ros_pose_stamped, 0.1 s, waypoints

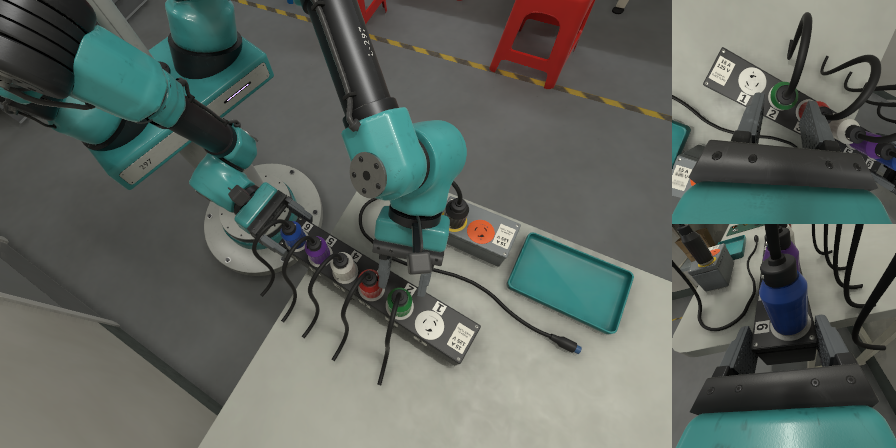R 582 -36 47, 95 19 -25, 20 -98 0, 70. L 804 23 130, 33 -54 -78, -85 -52 0, 46. Camera 904 -97 671, -40 19 -90, 68 72 -15
right_pose: {position: {x: 0.5823, y: -0.0357, z: 0.0466}, orientation: {x: -0.785, y: -0.079, z: -0.611, w: 0.060}}
right_gripper: {position: 0.0700}
left_pose: {position: {x: 0.8045, y: 0.0233, z: 0.1295}, orientation: {x: 0.822, y: -0.462, z: 0.291, w: 0.165}}
left_gripper: {position: 0.0459}

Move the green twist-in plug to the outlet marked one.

right_pose: {position: {x: 0.5812, y: -0.0361, z: 0.0463}, orientation: {x: -0.786, y: -0.075, z: -0.611, w: 0.057}}
right_gripper: {position: 0.0560}
left_pose: {position: {x: 0.8176, y: -0.0010, z: 0.1081}, orientation: {x: 0.822, y: -0.461, z: 0.291, w: 0.164}}
